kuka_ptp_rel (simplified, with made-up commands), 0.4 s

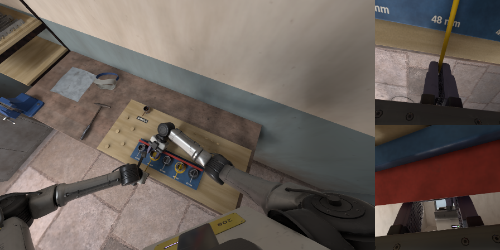R joints 20 -10 -30 63 57 -90 85, 385 130 76, -47 67 -57, -82 -57 0, 47. L joints 60 47 -117 118 43 -62 45, 294 217 65, 0 0 -100, -69 -72 0, 4. Torso joints 557. Base. Head -19 69. Camera 213 -18 830, 34 -12 -93, -33 -95 0

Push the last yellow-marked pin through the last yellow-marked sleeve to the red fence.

R: GRIP(36.9)
L: PTP_REL {A1 0.21, A2 -1.23, A3 0.52, A4 -1.03, A5 1.01, A6 -0.19, A7 -0.22}
L: GRIP(0.0)
